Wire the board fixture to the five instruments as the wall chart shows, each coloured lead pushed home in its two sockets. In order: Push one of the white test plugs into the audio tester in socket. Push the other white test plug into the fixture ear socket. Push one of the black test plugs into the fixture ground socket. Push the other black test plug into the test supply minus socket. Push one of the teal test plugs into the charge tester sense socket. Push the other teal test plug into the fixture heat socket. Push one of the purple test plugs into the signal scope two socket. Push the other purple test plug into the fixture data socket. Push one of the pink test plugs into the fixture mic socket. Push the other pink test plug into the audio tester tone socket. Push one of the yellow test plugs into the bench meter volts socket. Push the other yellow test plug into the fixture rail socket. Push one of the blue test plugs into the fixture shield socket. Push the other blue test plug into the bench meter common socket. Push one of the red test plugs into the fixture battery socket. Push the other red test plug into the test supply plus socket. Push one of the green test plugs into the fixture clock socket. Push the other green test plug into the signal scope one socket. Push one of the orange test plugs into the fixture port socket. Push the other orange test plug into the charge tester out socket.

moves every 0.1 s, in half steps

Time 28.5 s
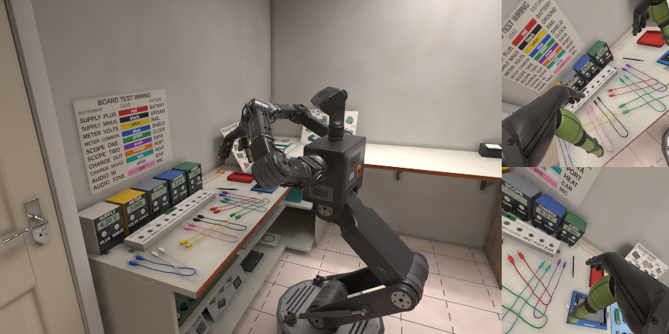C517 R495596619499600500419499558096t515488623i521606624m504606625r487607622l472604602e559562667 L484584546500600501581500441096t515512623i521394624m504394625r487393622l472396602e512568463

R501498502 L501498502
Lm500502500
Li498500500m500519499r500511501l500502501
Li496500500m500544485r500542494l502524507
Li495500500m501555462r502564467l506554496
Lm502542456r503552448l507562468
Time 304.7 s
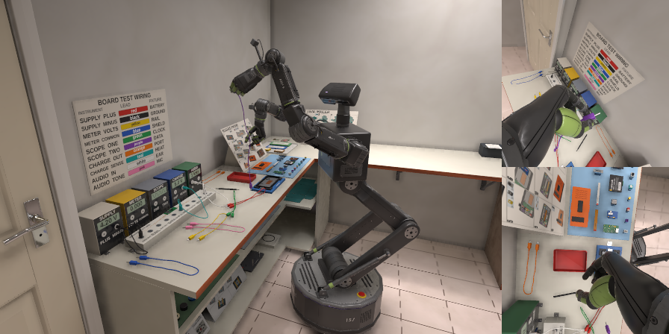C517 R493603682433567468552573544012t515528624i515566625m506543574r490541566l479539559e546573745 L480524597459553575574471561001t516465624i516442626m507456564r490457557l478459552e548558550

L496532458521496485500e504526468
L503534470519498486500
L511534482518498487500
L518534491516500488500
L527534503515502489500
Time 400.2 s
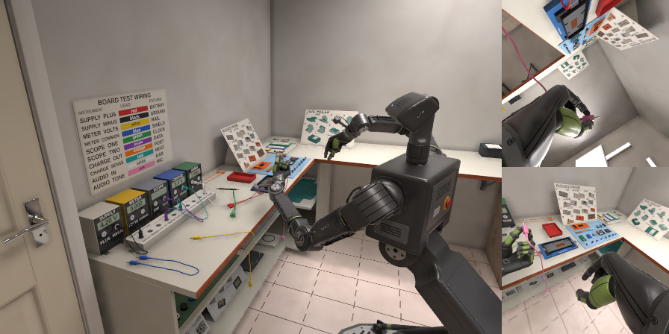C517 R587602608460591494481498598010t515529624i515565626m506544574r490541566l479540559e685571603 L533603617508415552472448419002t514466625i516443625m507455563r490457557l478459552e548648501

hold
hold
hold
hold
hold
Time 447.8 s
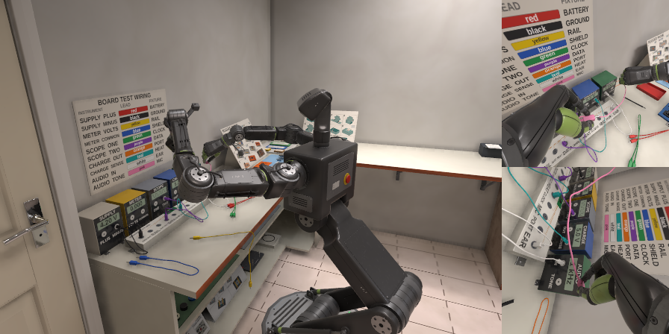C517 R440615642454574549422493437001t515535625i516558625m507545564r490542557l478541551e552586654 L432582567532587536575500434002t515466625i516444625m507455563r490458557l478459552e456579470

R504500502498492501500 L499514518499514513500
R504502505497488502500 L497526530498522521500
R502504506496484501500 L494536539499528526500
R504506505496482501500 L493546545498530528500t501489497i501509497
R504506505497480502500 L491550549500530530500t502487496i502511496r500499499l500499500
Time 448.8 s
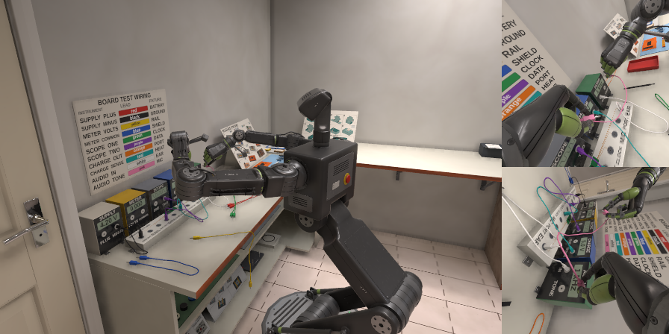C517 R439621644437573527447486416001t515535625i516558625m507545564r490542557l478541551e554599655 L426608591502597525527524407001t514465625i517444625m506455563r490457556l478458551e449585484

R502530506496478508500 L488568565500526534500e484514549
R499538506499482506500 L488568565502524536500e485522548
R498542504501488504500 L489568560502522533500e487524549
R498534501500494503500 L492550543501516524500
R500520500 L496528528500510517500
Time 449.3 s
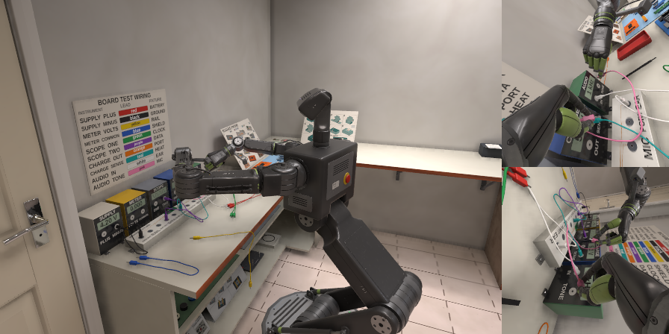C517 R438631645431570516461482410001t515535625i516558625m507545564r490542557l478541551e552609652 L422626608480594528498528404001t514465625i516444625m506455563r490457556l478458551e446589496

L501510514t502486495i502514494
R504500499 L502500503t502491497i502509497r500500499
Lt501492498i501507498
Lm500500501r499500500l500500501
Lt501491498r500500501
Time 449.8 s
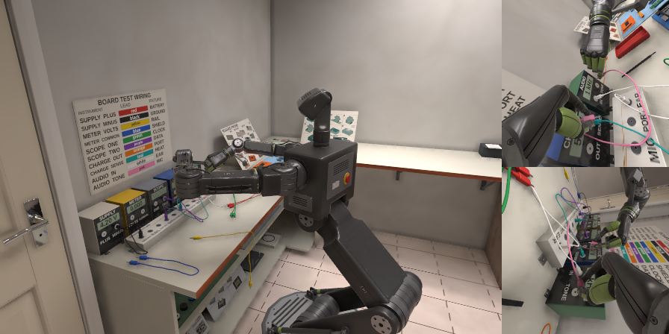C517 R438632644431570516461482410001t515535625i516558625m507545564r490542557l478541551e552610652 L421628609477593528495528404002t514466625i516444626m506455563r490457556l478458550e446590498

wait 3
R503496500
hold
R504496499
hold
hold
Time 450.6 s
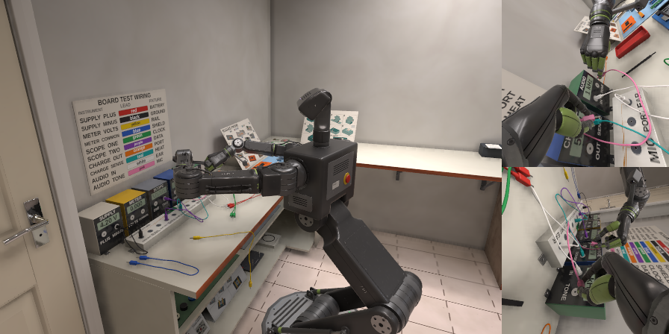C517 R438632645431570516461482410001t515535625i516558625m507545564r490542557l478541551e553610652 L421628609477593528495528404002t514466625i516443626m506455563r490457557l478458551e446590498

hold
R500504500t501510497i501492497
R497512500500502500500t502510497m500500499r500501499l500501500
R493522498500504500500
R492526499500506500500i501491497
R491518502
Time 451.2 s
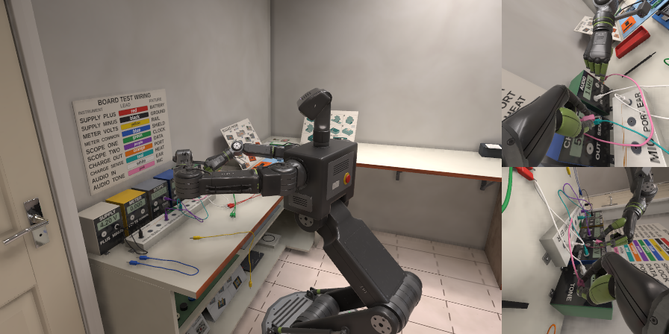C517 R436637645431570518458482411001t515536625i516558625m507545563r490543556l478542551e551612651 L421628609477593528495528404002t514466625i516443626m506455563r490457557l478458551e446590498

R494508502500502500500 Lt501492498i502509497
R498502501
hold
hold
hold
hold
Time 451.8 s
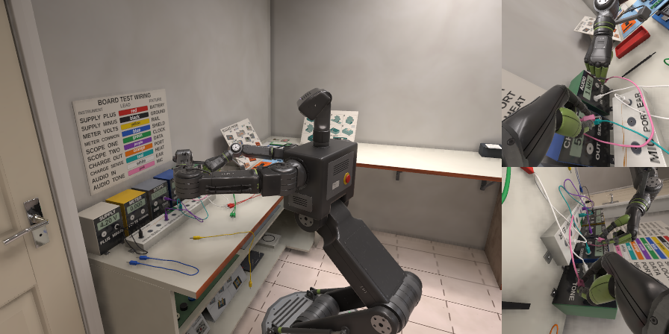C517 R435639645431570518458482411001t515536625i516558625m507545563r490543556l478542551e550612649 L421628609477593528495528404002t514466625i517444626m506455563r490457557l478458551e446590498

R504496502
R504496505
hold
R498498501
R497498502
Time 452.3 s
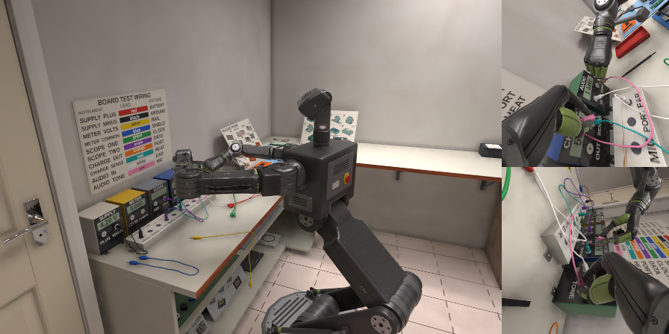C517 R434639646431570518458482411001t515536625i516558625m507545563r490543556l478542551e550612649 L421628609477593528495528404002t514466625i517444626m506455563r490457557l478458551e446590498

R497496502
R497496502
R497496502t500509497
Rt499510497i502490497
R500498503t499512496i502488496
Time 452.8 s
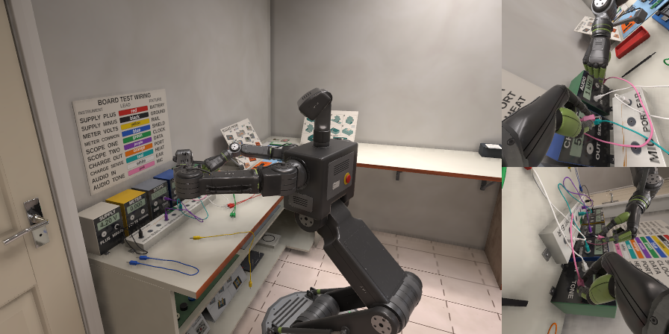C517 R434638646432571518458482411001t516536624i516558625m507545563r490543556l478542551e548612648 L422628609477593528495528404002t514466625i517444626m506455563r490457557l478458551e446590498

Rt499514495i502486495
Rt500516494i503484494 L503498500
Rt499518494i503482493
Rt500519493i504480492
hold
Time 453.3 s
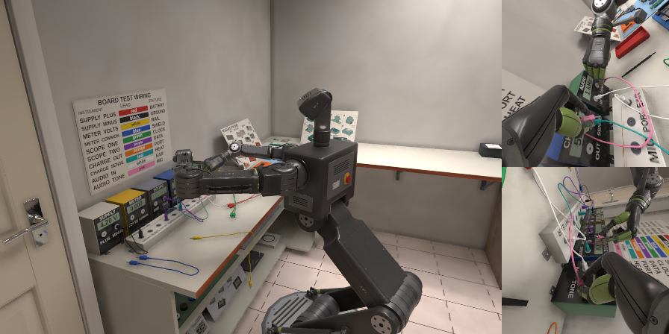C517 R433638646432570519457482411000t514537624i521557626m507545563r490543556l478542551e548612648 L422628609477593528495528404002t514466625i517444626m506455563r490457557l478458551e446590498

hold
Rt503517494i496483493
R502498496500500500500t505519493i494483492
Rt509515495i494485493
R503496500t511514496i498486494
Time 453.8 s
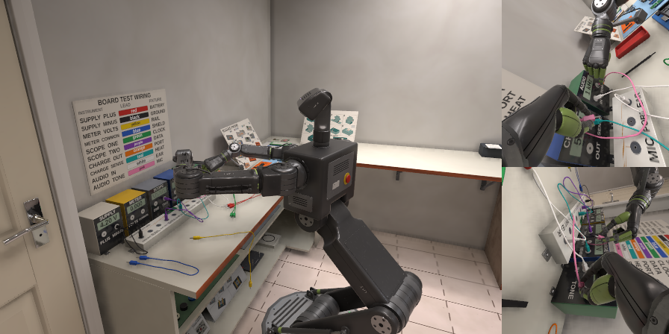C517 R433638646432571518458482411000t511535624i516556625m507545563r490543556l478542551e548612648 L422628609477593528495528404002t514466625i517444626m506455563r490457557l478458551e446590498

Rt511518494
Rt508522492i503485494
Rt503520492i502486494
Rt500516494i501488495
Rt499509497i500492497l501500499
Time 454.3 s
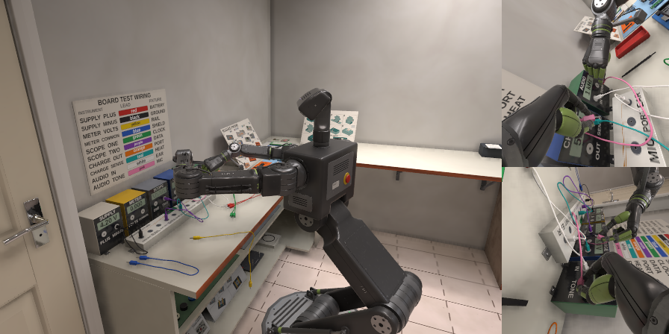C517 R433639646432571519457482411000t518537624i516558625m507545563r490543556l478542551e548612648 L421628609477593528495528404002t514466625i517444626m506455563r490457557l478458551e446590498

hold
Ri501490497
R502498499t500514495i503485494l500500501
R499496496t500516494i503483493
R499498496
